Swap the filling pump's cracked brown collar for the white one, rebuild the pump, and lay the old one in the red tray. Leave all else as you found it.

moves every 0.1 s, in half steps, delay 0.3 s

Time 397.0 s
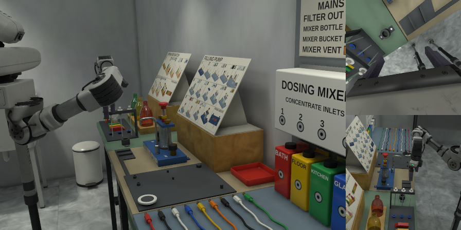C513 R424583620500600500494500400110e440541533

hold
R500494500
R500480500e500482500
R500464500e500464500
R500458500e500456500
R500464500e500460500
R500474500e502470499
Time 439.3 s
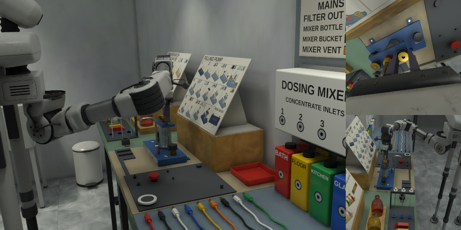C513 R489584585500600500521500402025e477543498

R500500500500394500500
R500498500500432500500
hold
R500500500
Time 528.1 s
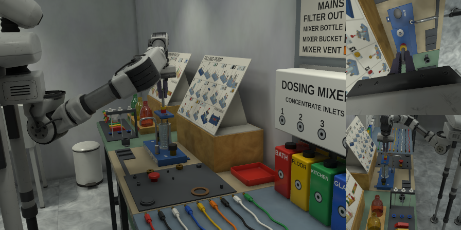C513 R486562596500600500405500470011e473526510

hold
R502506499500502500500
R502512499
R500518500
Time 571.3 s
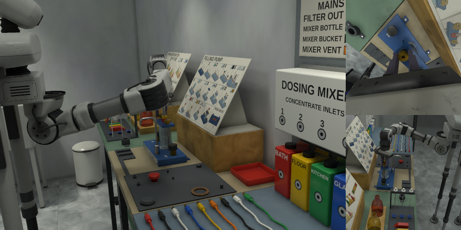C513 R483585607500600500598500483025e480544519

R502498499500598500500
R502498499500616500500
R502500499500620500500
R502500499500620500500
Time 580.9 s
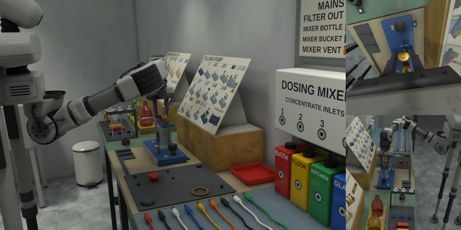C513 R483585607500600500593500538036e476531517

R500500500500382500500
R500500500500382500500
R500500500500382500500
R500500500500382500500
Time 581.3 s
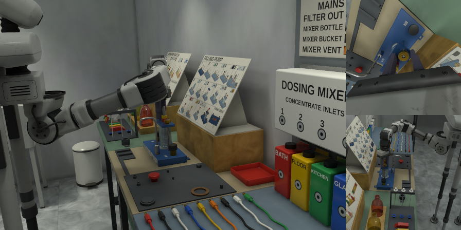C513 R483585607500600500531500595036e478538517

R500500500500382500500e500500500
R500500500499382498500
R502500499501382497500
R501500502500380500500e500500500
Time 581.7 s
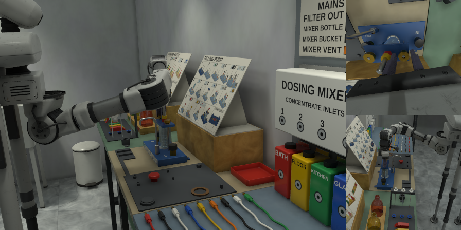C513 R482585607499600500446500584036e480543518

R500500500500382500500e497488499
R500500500500382500500
R500500500500382500500e501504502
R500502500500382500500e497492499
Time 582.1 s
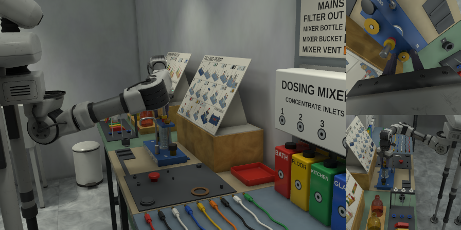C513 R483585607500600500401500511036e480543518

R500500500500382500500
R500498500500382500500
R500500500500382500500e498494501
R500502500500382500500
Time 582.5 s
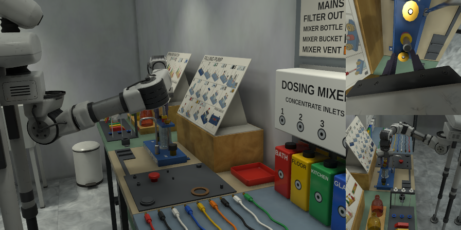C513 R483585607500600500428500430036e479543518

R499498498500382500500e502506499
R500500500500380500500e498492501
R500502500500380500500e497490499
R500500500499382498500
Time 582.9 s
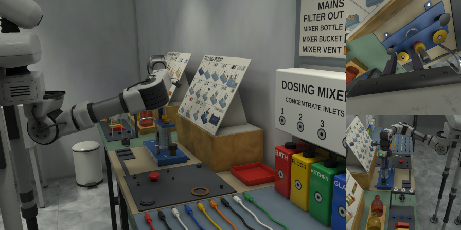C513 R483585607500600500509500400036e480543518

R500498500499382498500
R500500500500390500464
R500500500500434500500
R500500500500486500500
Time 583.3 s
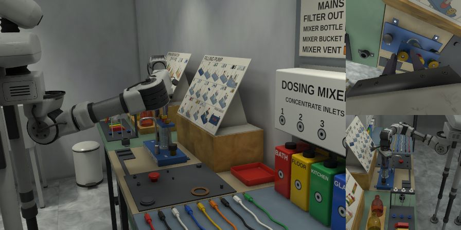C513 R483585607500600500583500444036e480544518

R500500500500548500500
R502502499500594500500
R502502499500614500500
R502502499500620500500
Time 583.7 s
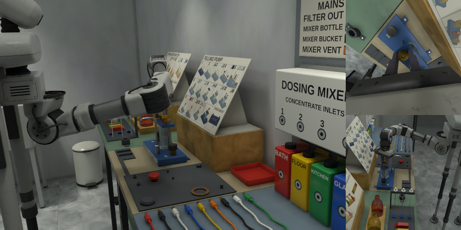C513 R482585607500600500597500475027e480547519

R502502499500620500500
R502502499500620500500
R502502499501620502500
R504502499501620502500
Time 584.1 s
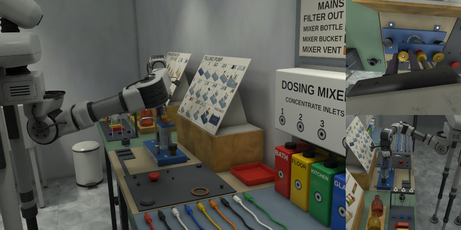C513 R482585607500600500546500411027e479542518

R504502499500620500500
R504502499500620500500
R503502497500620500500e497492499
R503502497500620500500
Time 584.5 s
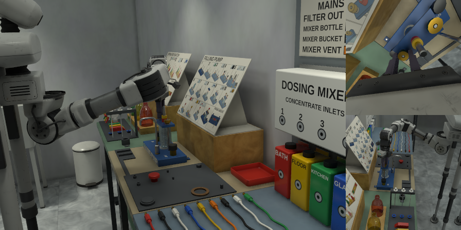C513 R482585607500600500461500408027e478536517

R501502497498620501500e502504499
R501502497498620501500e503506501
R501502497498618501500e502504499
R501502496498618501500e502506499
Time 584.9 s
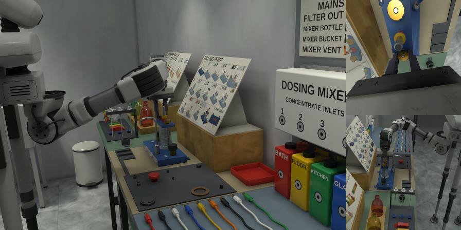C513 R482585607500600501404500472027e476533517

R501502496498620501500
R501502496500620500500e501504497
R501502497501620502500
R499502498501620502500e497494499
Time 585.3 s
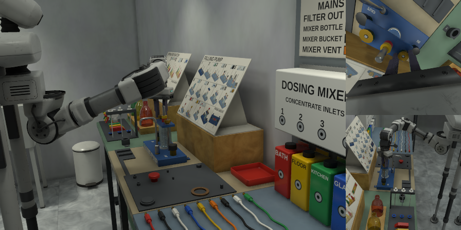C513 R483585607500600500417500556027e477534517

R499502498500620500500e502504499
R499502498500618500500
R499502498501618502500e504510499
R499502498501620502500
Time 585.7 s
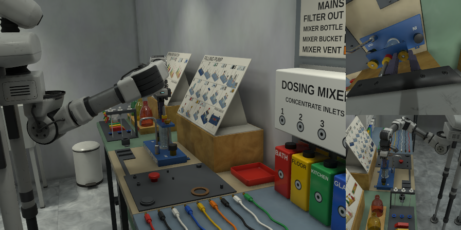C513 R483585607500600500492500600027e476533517

R499502498500620500500e495488498
R500502500500610500510
R500502500500570500509
hold
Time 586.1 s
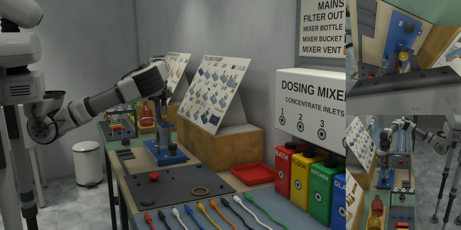C513 R483585607500600500572500570027e476533517

hold
hold
hold
hold
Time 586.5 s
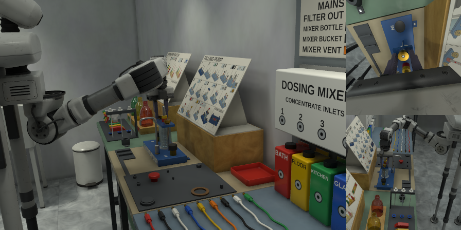C513 R483585607500600500594500534036e475530517

hold
R500500500500452500500
R500500500500402500500
R500500500500382500500
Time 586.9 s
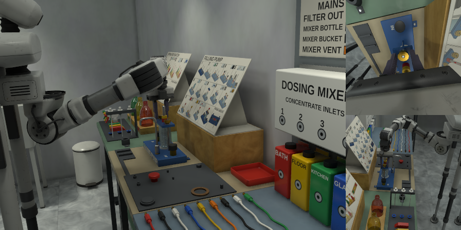C513 R483585607500600500594500534036e475530517

R500500500500382500500
R500500500500382500500
R500500500500382500500
R500500500499382498500
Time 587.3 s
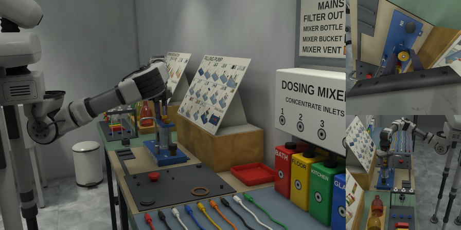C513 R483585607500600500551500586036e477534517

R500500500499382498500
R500500500500382500500
R500500500500382500500
R500500500500382500500e500500500
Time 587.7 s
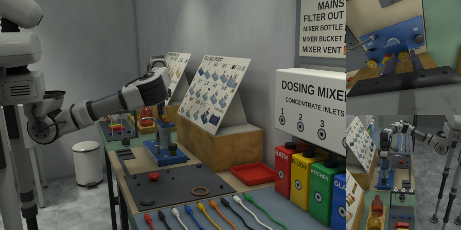C513 R483585607500600500466500594036e479540518

R500500500500380500500
R500500500500382500500e502508499
R500500500500382500500e497492499
R500500500500382500500
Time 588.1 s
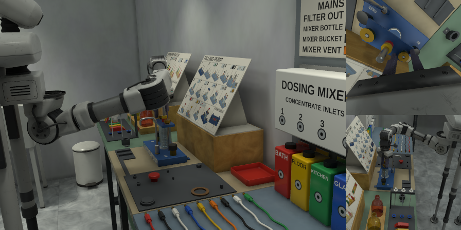C513 R483585607500600500406500533036e480543518

R500500500500382500500
R501500502500382500500e499496498
R500500500500382500500e497486497
R499498498500382500500
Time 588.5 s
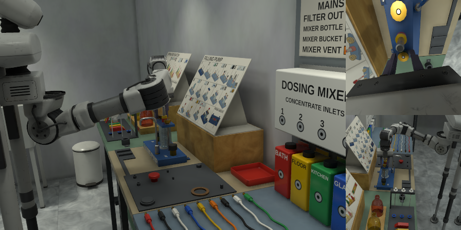C513 R483585607500600500415500448036e480543518

R500502500500382500500e500502500
R501502502500382500500e497490499
R500500500500382500500
R502498499500380500500
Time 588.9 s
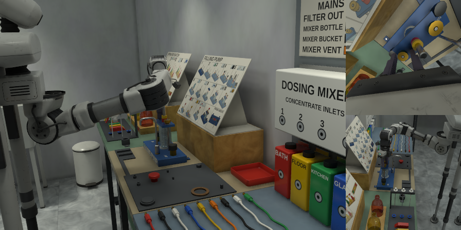C513 R483585607500600500487500401036e480544518

R502500499500380500500e498492501
R500500500500382500500
R497498499499390498464
R500502500500432500500
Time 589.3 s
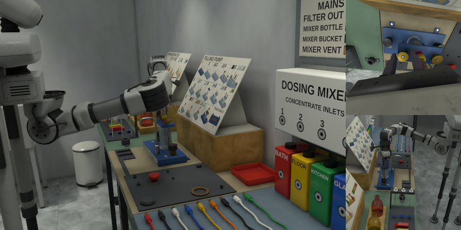C513 R483585607500600500569500427036e480545518

R500502500500486500500
R500500500500548500500
R502500499500596500500
R502500499500616500500
